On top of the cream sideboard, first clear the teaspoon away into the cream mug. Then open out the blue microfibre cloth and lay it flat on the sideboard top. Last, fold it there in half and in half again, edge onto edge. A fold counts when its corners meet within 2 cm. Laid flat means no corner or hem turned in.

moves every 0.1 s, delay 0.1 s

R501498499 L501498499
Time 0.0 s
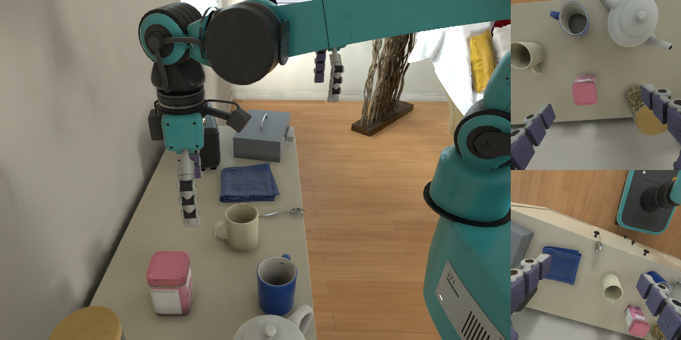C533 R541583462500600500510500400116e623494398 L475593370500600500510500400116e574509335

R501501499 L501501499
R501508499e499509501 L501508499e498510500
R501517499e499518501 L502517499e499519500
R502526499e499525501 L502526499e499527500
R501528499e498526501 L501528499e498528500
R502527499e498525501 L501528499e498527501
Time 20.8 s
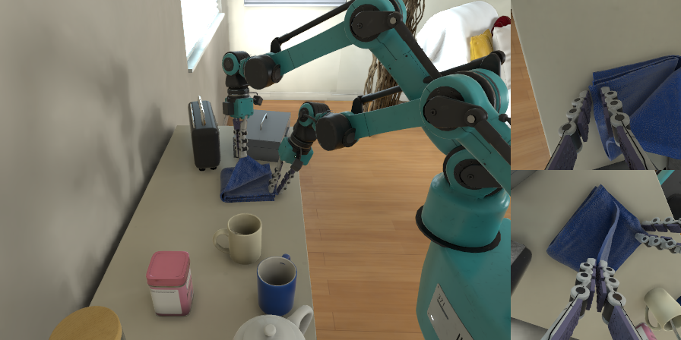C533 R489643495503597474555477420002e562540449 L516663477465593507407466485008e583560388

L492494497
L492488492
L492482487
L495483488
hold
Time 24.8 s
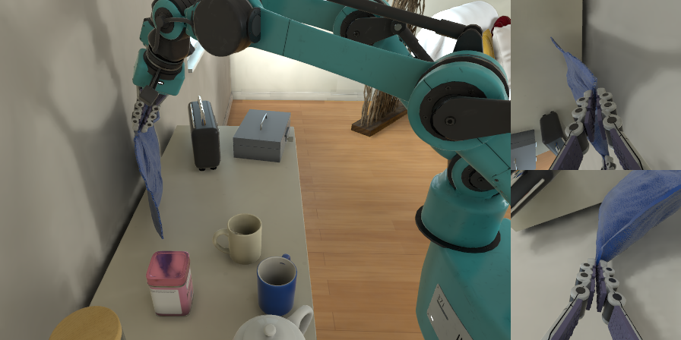C533 R428585492458588520446493416002e553540434 L441585426455585527411461475003e561544354

hold
hold
hold
hold
R518512502499500499500 L518512502499499500500
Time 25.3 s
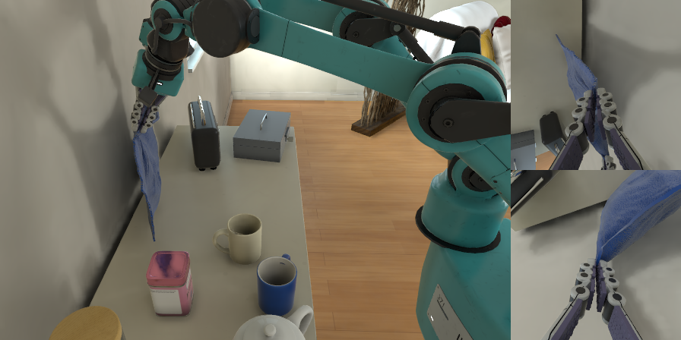C533 R428585492458588520446493416002e552540434 L441585426455585527411461475003e561545354

R535526506497500499500 L535526506498499500500
R550535510496501499500 L551536510496499499500
R556534511494501498500 L556535511494499498500
R555534511494501496500 L554534511493499497500
R553535511493501495500 L553535511493499496500
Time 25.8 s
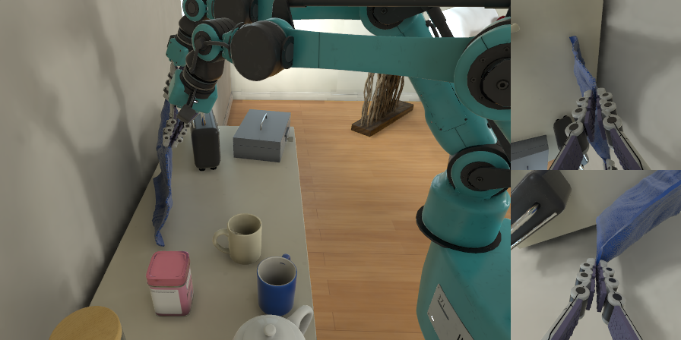C533 R442596495458589517445490417002e563530433 L455596429455586524411460476003e572534352

R552536510493501495500 L553535511493498496500
R552537510492501496500 L553537511492498496500
R550539510492500496500 L550540510492498496500
R547542511493500496500 L547543509493499496500
R544545510493501496500 L544545508494499496500
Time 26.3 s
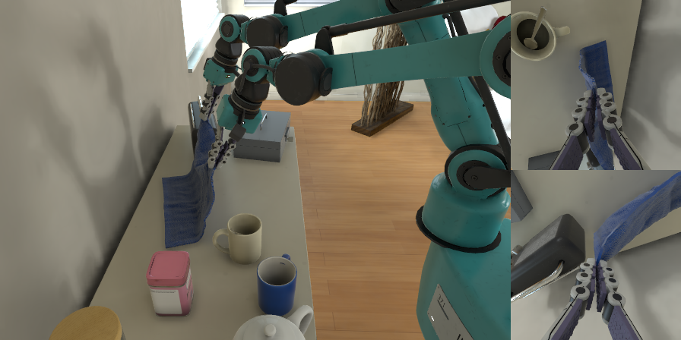C533 R466615500463593506444483419002e572525435 L479615434459590512410462478003e580530355

R543546510494501497500 L543546507494499497500
R542546509494501497500 L542547507494499497500
R541546509494500497500 L541547507494499497500
R538546509494500496500 L539546507494499497500
R536546509494500497500 L537546507494499497500
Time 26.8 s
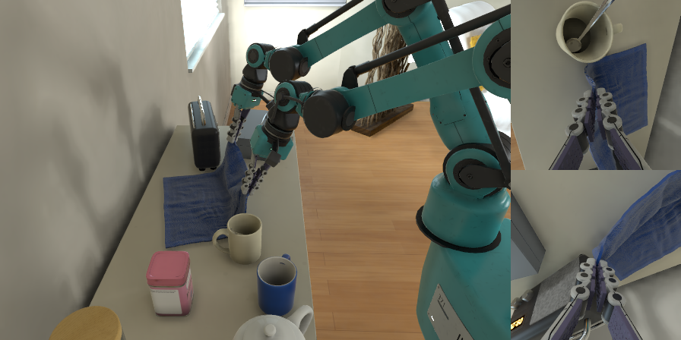C533 R485636504467594498443478421002e574527442 L498636437462593503409464480003e583532362

R534544509495501497500 L535544506494499497500
R533541509495501497500 L533541505495499497500
R529534507 L530535503496499498500
R525528506497500498500 L526529502497499498500
R522524506498500499500 L523525501
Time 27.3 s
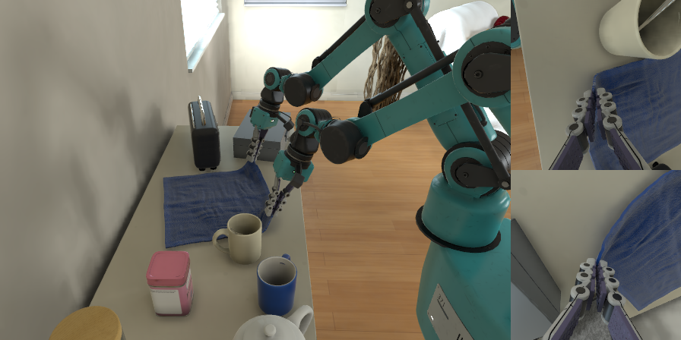C533 R499655508470595491441474423002e572534451 L512655440465594495408465482003e583539371

R520521506498500499513 L521521501498500498512
R516513506 L517512501
R511503506499500499525 L513503502499500499527
R508495505 L511495501
R507491505500502499507 L510492501500500499503
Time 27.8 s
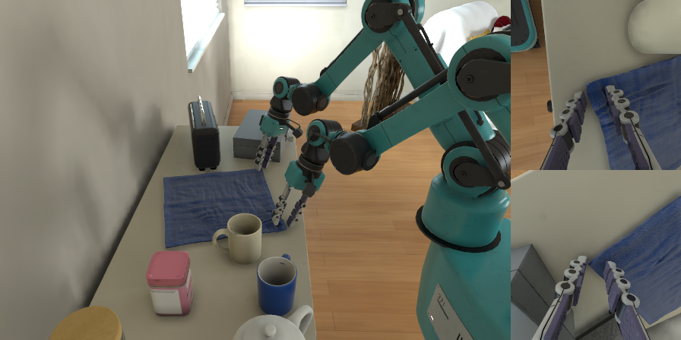C533 R505662511471595489441473424030e572538457 L519662441467594493408466482030e584542376

R507487504500510495500 L508487501501500495500
R505483504501519491503 L506483501502500491503
R502480501501525488500 L502481499503500487500
R499481498501528487503 L499481498503500486500
R496483495501528487500 L495484498503500486500
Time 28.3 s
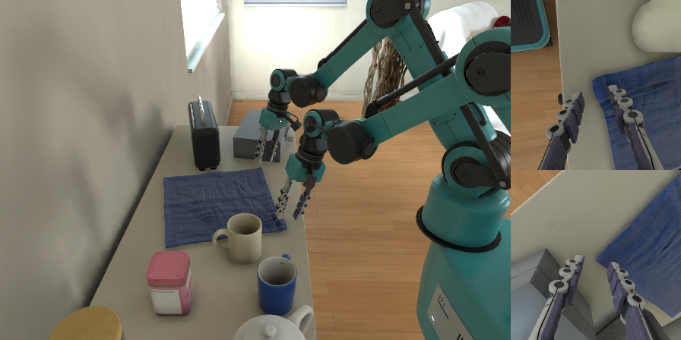C533 R507657512480598494423481439039e573535454 L522657441477597495404477482037e585539373

R493486494501528487500 L491485497503500486505
R491487492501528487500 L488487497504500486500
R491488491501527488500 L487488496504500487500
R494491493501519492500 L491491497503500491500
R497494496500510496503
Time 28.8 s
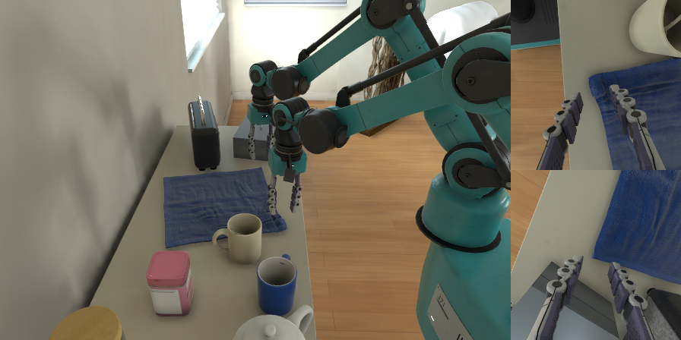C533 R504651510498600500403498476040e569534449 L517651440498600500402498481042e579540369

L501497499500500499500
hold
R501498499
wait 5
L501499500
hold
L502499500
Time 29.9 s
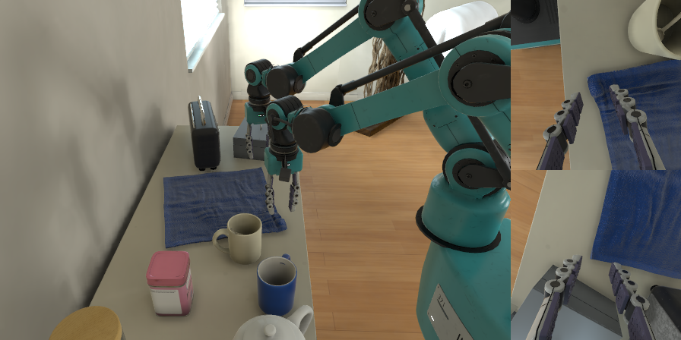C533 R503651509500600500402500481043e568534448 L517651440500600500402500481042e577541369

hold
hold
hold
R501509496 L500509500
R501520492500499500500 L500520500
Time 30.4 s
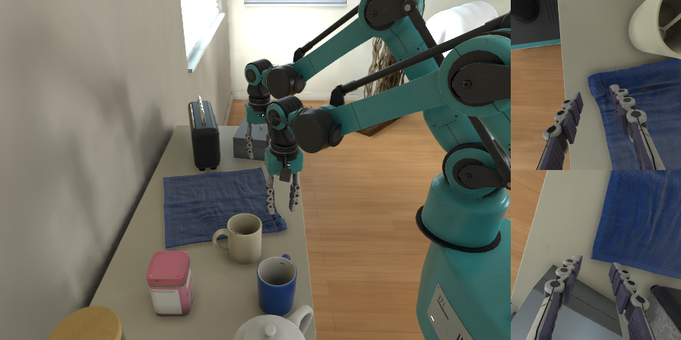C533 R503651509500600500402500481043e568534448 L517651440500600500402500481042e577541369

R501528489 L500528501
R500528489 L500529500500499500500
R501522493 L500522500
R502515496 L501516499
R502511499 L501511499
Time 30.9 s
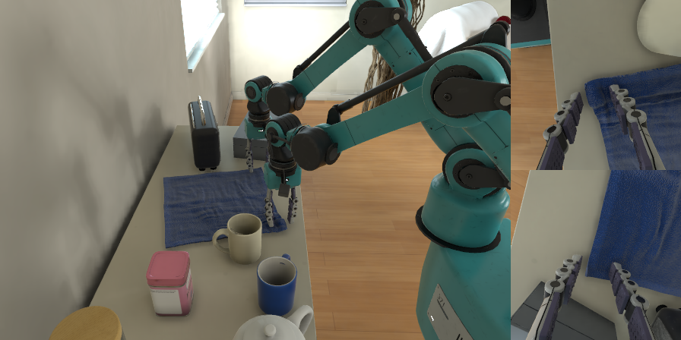C533 R503662506500600500402500480043e564538450 L516662441500600500402500480042e575546372

R501509499500500500485 L501509499500500500486
R498506499 L498506499
R495502498500500500471 L495503498500500500474
R493502498 L493503498
R492502498500500500493 L492502498500500500491
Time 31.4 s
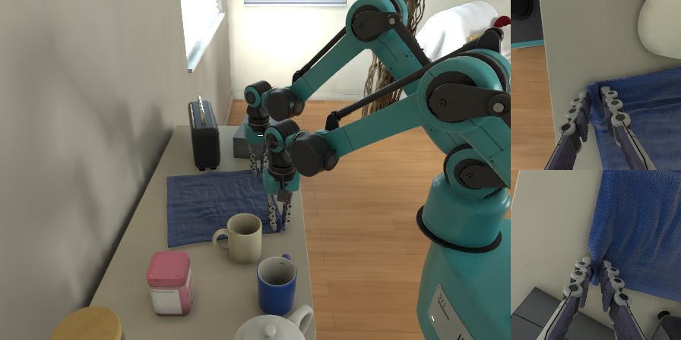C533 R502665505500600500402500480014e563541451 L516665440500600500402500480017e573549373

R491502498500500500493 L491502498500500500493
R490498497 L490499498
R487482497 L487483497
R484463496 L485464496
R484447495 L484447494
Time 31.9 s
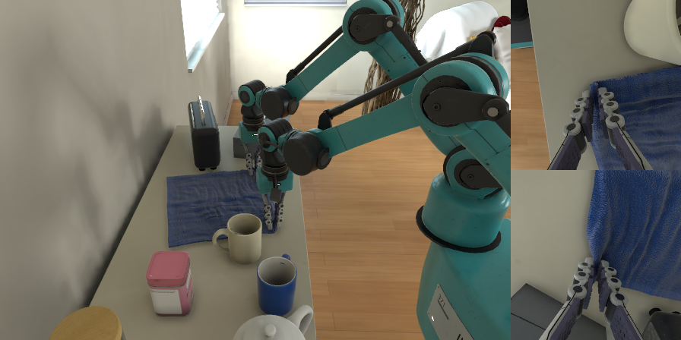C533 R497663505500600500402500480007e561541451 L511663440500600499402500480008e572550373

R485440494 L485440494
R484440494 L484440494
R484444496 L484444496
R489460497 L489461497
R495479498 L495479498
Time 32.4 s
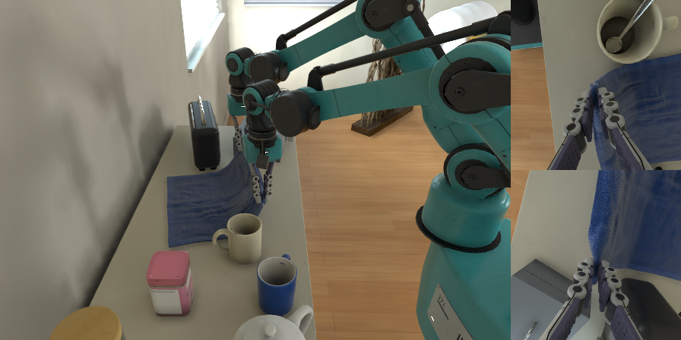C533 R490639503501600500402501480007e565534444 L503639438500600499402500480008e573542367

hold
hold
hold
R501497499
hold
hold
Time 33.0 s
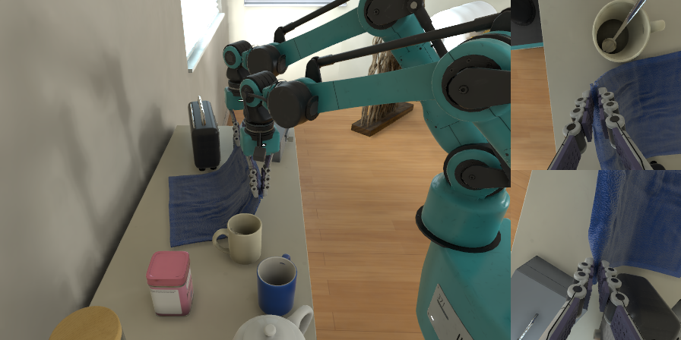C533 R489636503500600500402500480007e566532443 L502636438500600500402500480008e574541366

R485500496502500501500 L485500496502500502500
R463502492504500502500 L464502492503500505500
R444507489506500502500 L445507487505500507500
R437512488507500503500 L438512486505500508500
R440518489507500503500 L441518486505500508500
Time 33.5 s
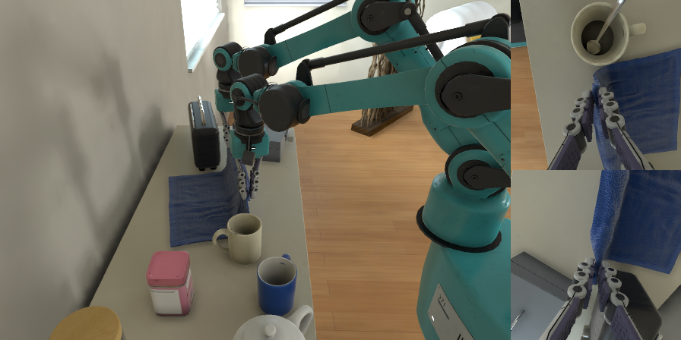C533 R479637501499600503402499480007e561536442 L493637436496600503402497480008e570544365

R445523489507500503500 L446523488505500508500
R450527490507500503500 L451528489505500508500
R452531490506500503500 L453531489504500508500
R457531491504500503500 L458532490503500506500
R464530492 L465530492
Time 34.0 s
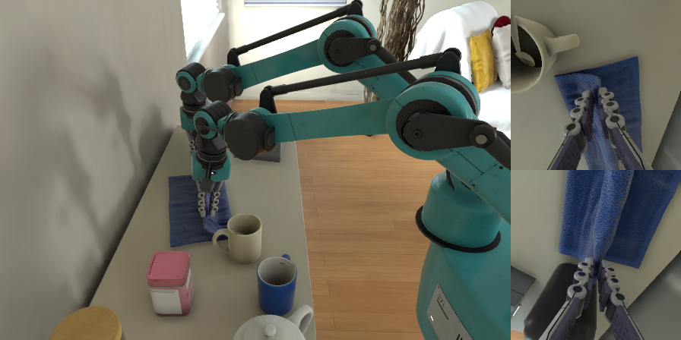C533 R456647498496599512402499480007e546551442 L470647432487599509403489480008e559555364

R470529494 L470529493
R474528495501500501510 L474528494500500501509
R478520496 L478520494
R483508495500500500528 L484508495500500501527
R488498496 L489497496
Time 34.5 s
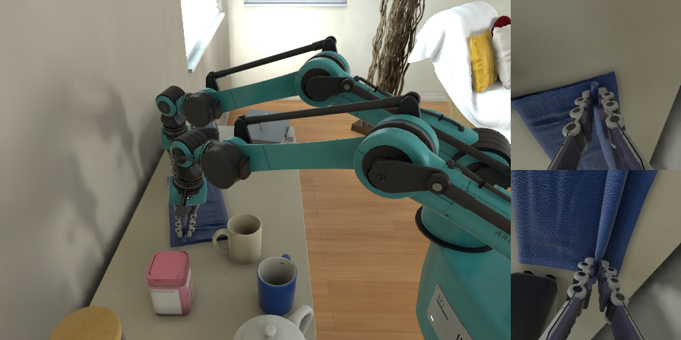C533 R440662495495599515402498480008e536569442 L454662429483598511403485479012e551571365

R491493496 L491492497
R491487497501500502500 L491486497
R491479497 L491479497501500501500
R492472497501500503500 L492473496502500502500
R493468496501500503500 L493471496502500503500
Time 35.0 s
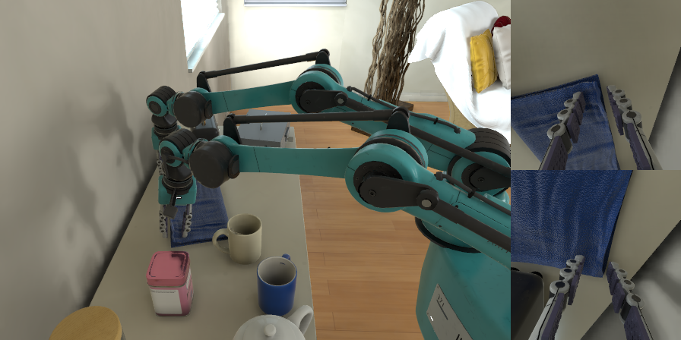C533 R434659494494599515402497480035e534574441 L448659428482598511403485479035e549575364

R495475497 L495477497
R497485498 L497486499
hold
hold
hold
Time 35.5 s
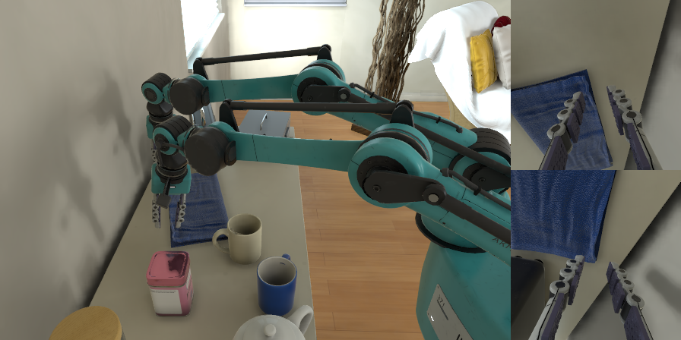C533 R432651493492598516402495480035e535572440 L446651427480597513404483479035e549572363

hold
hold
R509498482500487499500 L512482489500498499505
R518498465500475497500 L523465479499495498509
R526497451499465496500 L533451470499494497500
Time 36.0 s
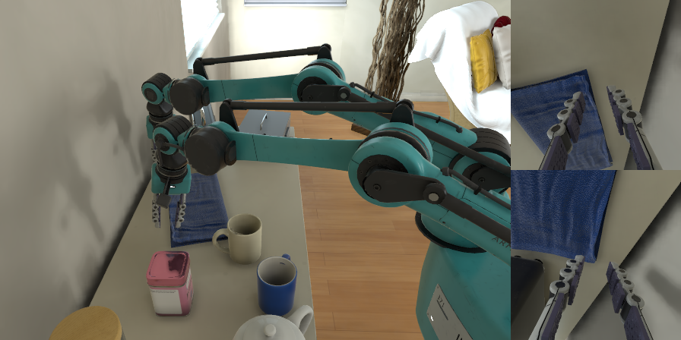C533 R432651492491598516403495477035e535570440 L446650427480597513404483479035e550570362

R528495448499464496503 L536448468499493497512
R526498449498463495500 L535452468499493496500
R525499450498463495504 L536456467498493496500
R526499450498463494500 L538459464498493496500
R526497449499463494500 L542463461498493496504
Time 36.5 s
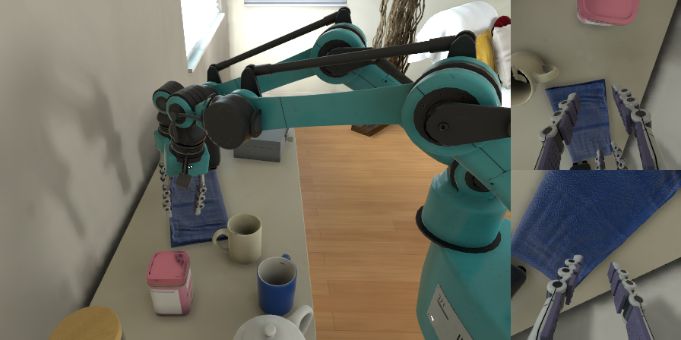C533 R443651471490599510428500430039e542550431 L461630413484598509406487469049e561544354

R527497449499464495500 L545468459499493496500
R526498449499464495500 L546474458499493496500
R526498449498464495500 L546477458499493495500
R526498450498463494503 L547478457498493495500
R526500450498463494500 L546478457498493495500
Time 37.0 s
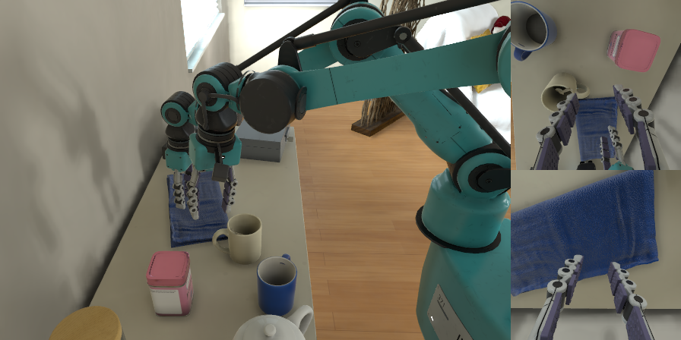C533 R454651448494600504476502403039e548540423 L479617396488599506409492459053e577526342

R524504453499465495500 L547478457498493495504
R519518462499475497500 L547478457498493496500
R512532472499486498500 L547478457498493496505
R506533485 L547479458498493496500
R503525493 L546479458498493495500
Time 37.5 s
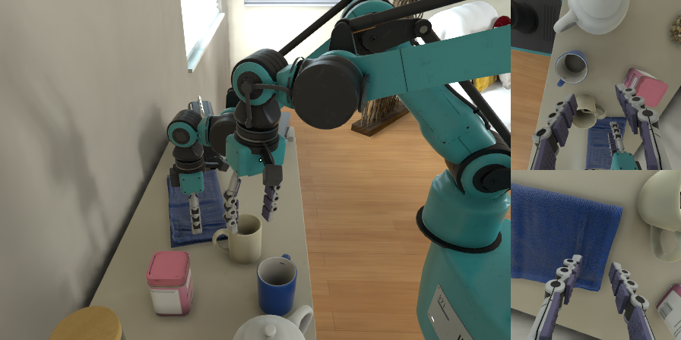C533 R462657430499600501521501402042e549538416 L499608376493600503413496450059e596515330

R502515498 L547478457498493495500
R502511500500500500486 L545479459499493496500
R500507502 L532485471499495497500
R499504505500500500472 L516492485
R498505507
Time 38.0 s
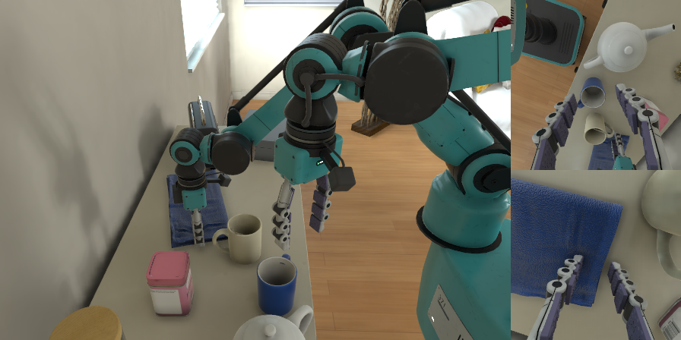C533 R463664429500600501522501402032e545542416 L518599359499600501419500441059e615511320

R497504509499500500493
R498504510499500500493
R498501509
R499487506
R500471503
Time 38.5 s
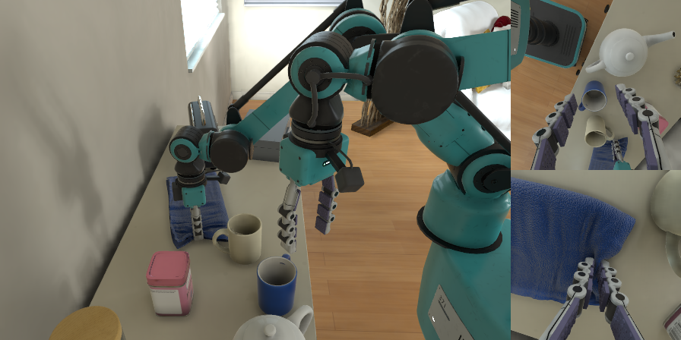C533 R462665431500600500522500403007e545543418 L519599358500600500419500441059e616511320

R501455499
R502448497 L503498499
R502447496
R502451497
R501465498
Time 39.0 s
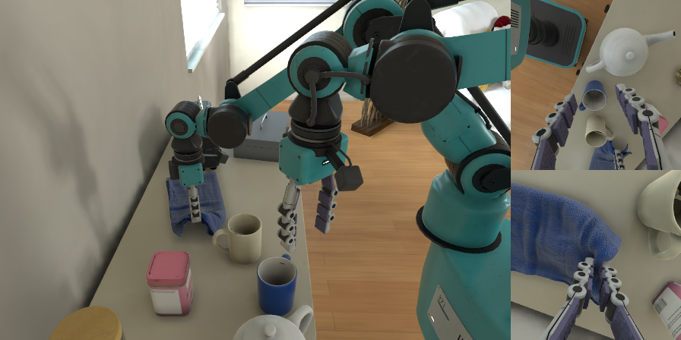C533 R462648432500600500522500402007e552535417 L519599358500600500419500441059e616511320

hold
R501493499
hold
R501498499
hold
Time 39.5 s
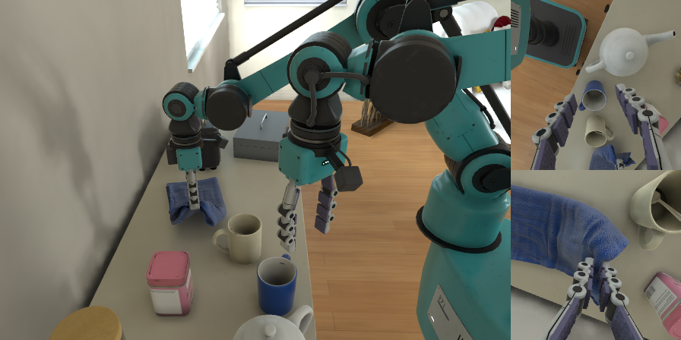C533 R462640432500600500522500402007e556532416 L519599358500600500419500441059e616511320

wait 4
R496494519
R491491539
R487491556
R487495559
R487502557
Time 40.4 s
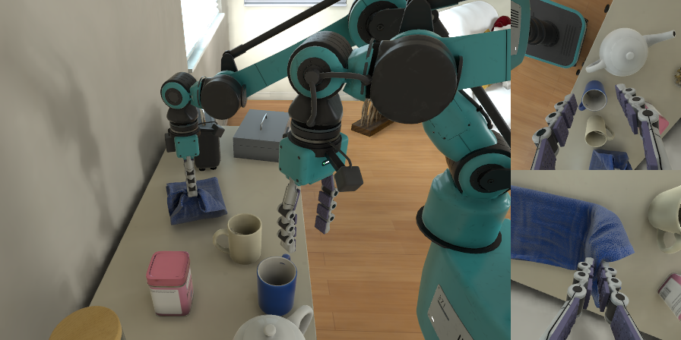C533 R459638445500600500522500402007e554534421 L519599358500600500419500441059e616511320

R488509554
R488517551
R489521548
R490525545
R491525541
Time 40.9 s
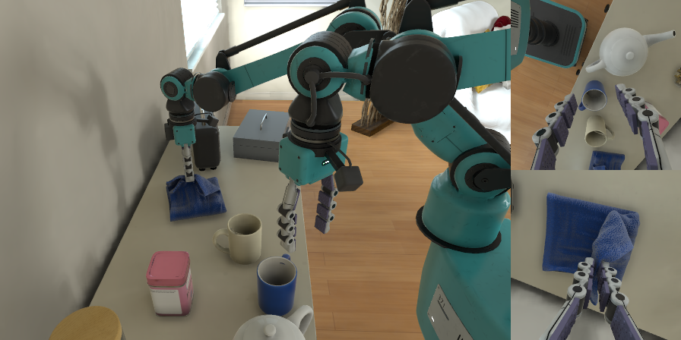C533 R453645468500600499522499402007e547544431 L519599358500600500419500441059e616511320

R492525536
R493524531
R494524527
R495522525501500500512
R496513521
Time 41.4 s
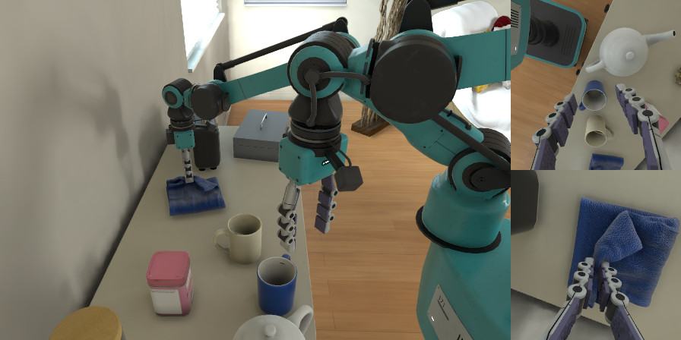C533 R450657484500600499522499402007e541558440 L519599358500600500419500441059e616511320

R497503516501500501531
R499495512
R499490510500500501516
R499477509500500500500
R500464507500501500504
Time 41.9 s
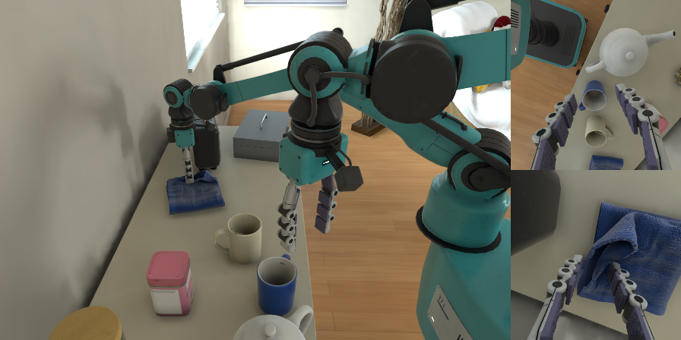C533 R449658491500600500522500402040e540564444 L519599358500600500419500441059e616511320

R510454498
R521451487501502500504
R532452477501503500500
R537454472500504500504
R540455470500504500500
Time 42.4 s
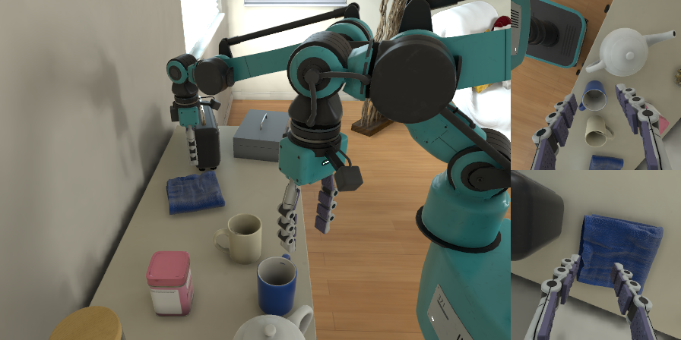C533 R455639487500600501519501402051e546551441 L519599358500600500419500441059e616511320

R540456470500504500504
R540456469500504500500
R540456469499504499504
R540456469499504499500
R538458471499504499500
